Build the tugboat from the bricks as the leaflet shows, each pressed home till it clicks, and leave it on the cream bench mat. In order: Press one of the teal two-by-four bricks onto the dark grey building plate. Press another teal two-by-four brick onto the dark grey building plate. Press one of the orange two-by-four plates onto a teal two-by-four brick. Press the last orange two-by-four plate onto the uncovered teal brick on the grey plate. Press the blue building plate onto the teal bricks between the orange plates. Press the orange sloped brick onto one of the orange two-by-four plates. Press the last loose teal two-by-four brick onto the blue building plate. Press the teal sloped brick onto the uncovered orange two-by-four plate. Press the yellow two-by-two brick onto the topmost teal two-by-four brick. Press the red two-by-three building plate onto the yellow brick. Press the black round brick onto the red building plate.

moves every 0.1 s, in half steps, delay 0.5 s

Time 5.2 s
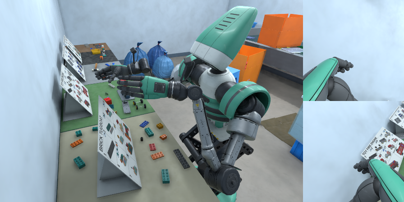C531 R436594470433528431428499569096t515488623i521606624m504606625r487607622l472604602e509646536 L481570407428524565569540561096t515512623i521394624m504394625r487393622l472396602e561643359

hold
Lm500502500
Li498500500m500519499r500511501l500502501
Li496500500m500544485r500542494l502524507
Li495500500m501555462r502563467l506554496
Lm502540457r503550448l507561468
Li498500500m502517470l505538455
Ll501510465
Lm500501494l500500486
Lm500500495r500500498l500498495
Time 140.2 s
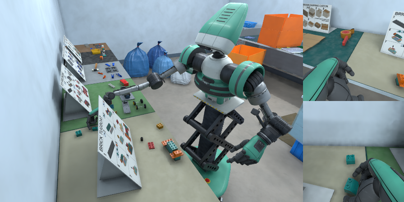C531 R410681475510579439401500483033t515514624i515580625m507543575r490540566l478539560e503636550 L581648390449580533554500584033t515486625i515420625m507456574r490460566l479460559e666657448

Rt500504500i500495500
Rt500504500i500495500
Rt500504500i500495500
Rt500504500i500495500
Rt500504500i500495500
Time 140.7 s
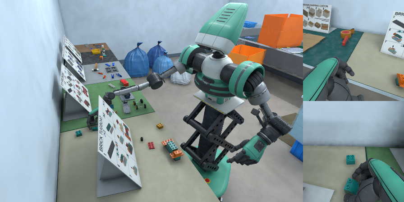C531 R410681475510579439401500483026t515518624i515575625m507543575r490540566l478539560e503636550 L581648390449580533554500584033t515486625i515420625m507456574r490460566l479460559e666657448

Rt500504500i500495500
Rt500503499i501496499
Rt500510498i501490497m500500498r500500498l500500498
Rt501517496i502483495m500500497r500500497l501500497
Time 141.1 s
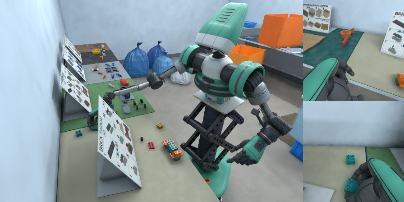C531 R410681475510579439401500483018t515523624i515569625m507543575r490540566l478539560e503636550 L581648390449580533554500584033t515486625i515420625m507456574r490460566l479460559e666657448

Rt501519495i502482495m500500497r500500497
Rt502520495i503482495m500500497r500500497l501501497
Rm500500497r500500497
Rm500500497r500500497l500500498
Ri503481494m500500497r500500497l500500498
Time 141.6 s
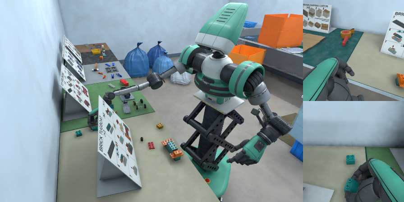C531 R410681475510579439401500483015t515524624i515566625m507543573r490540565l478539559e503636550 L581648390449580533554500584033t515486625i515420625m507456574r490460566l479460559e666657448

R500488500t503527491i505473490m500500497l500500498
R500466500t503532488i505469487m500500497r500501498l500501498
R511448505t503533488i503468486m500500497l500501498
R532442510501498498500t506532488r499501498
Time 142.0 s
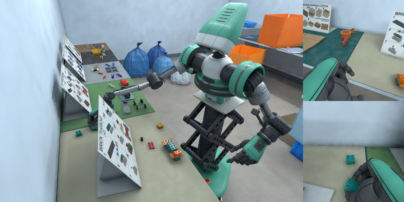C531 R410681475510579439401500483014t515525624i515566625m507543569r490540560l479540555e503636550 L581648390449580533554500584033t515486625i515420625m507456574r490460566l479460559e666657448

R560452519t508532488m500501498r499501499l500501498
R586466527504496498500e527542588
R602478530504494498500r500502499
R609484532504494498500
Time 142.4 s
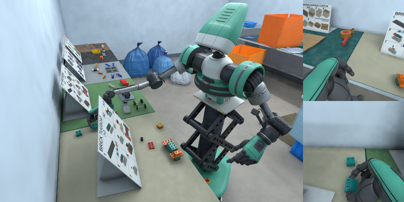C531 R410675475510579439401500483013t512526624i519566626m507543565r490541558l479541553e503637553 L581648390449580533554500584033t515486625i515420625m507456574r490460566l479460559e666657448

R609486528503494495500
R611488522503492495500
R611488510501492496500
R610488497501492496500
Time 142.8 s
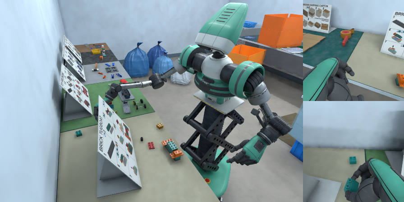C531 R426668481511580442402501482014t516526624i515566625m507544563r490542556l478542551e508645569 L581648390449580533554500584033t515486625i515420625m507456574r490460566l479460559e666657448

R609486482499492494500
R606486465497492493500
R600486449497492493500
R592486434496492495500
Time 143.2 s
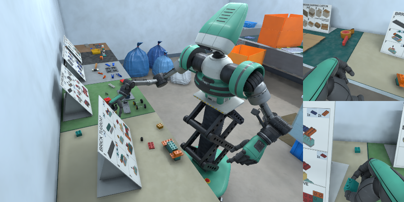C531 R448665486514581443402502479014t516526624i515566625m507544563r490543556l478542551e516650584 L581648390449580533554500584033t515486625i515420625m507456574r490460566l479460559e666657448

R589488429495492497500e505518460
R589488429495492497500
R587490431496492499500
R590492431497492501500
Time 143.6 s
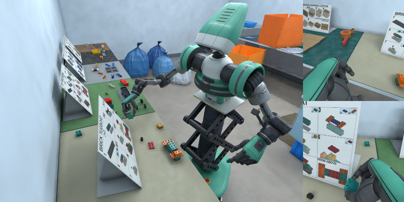C531 R472661478520580443404505474014t517526624i515566625m507544563r490543556l478542551e521653586 L581648390449580533554500584033t515486625i515420625m507456574r490460566l479460559e666657448

R592494432499494502500
R592496434499494504500
R591500436500494507500
R589504439500494507500e518512445
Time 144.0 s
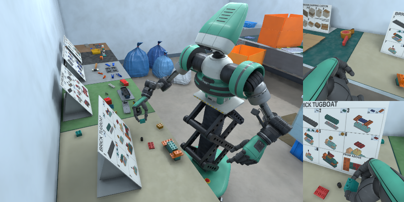C531 R488659466523578442405506469014t517526624i515566625m507544563r490543556l478542551e522657576 L581648390449580533554500584033t515486625i515420625m507456574r490460566l479460559e666656448

R576514448501496506500e517510456
R556530463501496503500
R533538479
R514540493
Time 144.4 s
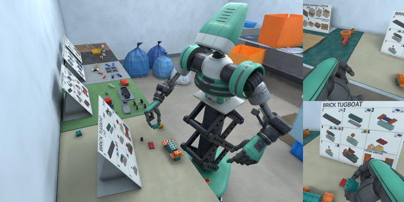C531 R509658450523578442406502465014t517526624i515566625m507544563r490543556l478542551e526662564 L581648390449580533554500584033t515486625i515420625m507456574r490460566l479460559e666656448

R503528499499500502500t502533487m500501499
R499514502
hold
hold
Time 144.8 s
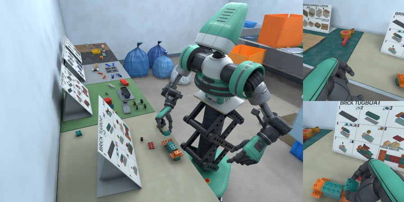C531 R519663444523579443407500463014t517526624i515566625m507544563r490543556l478542551e530664558 L581648390449580533554500584033t515486625i515420625m507456574r490460566l479460559e666656448

R500510493498494499500
R502518487497488498500
R501520488498488499500
R502514494
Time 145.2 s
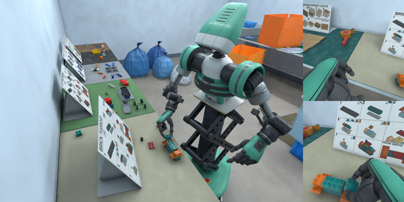C531 R519667444522579443407499463015t517526624i515566625m507545562r490543556l478542551e532665560 L581648390449580533554500584033t515486625i515420625m507456574r490460566l479460559e666656448

R501508498498498499500
hold
hold
hold
hold
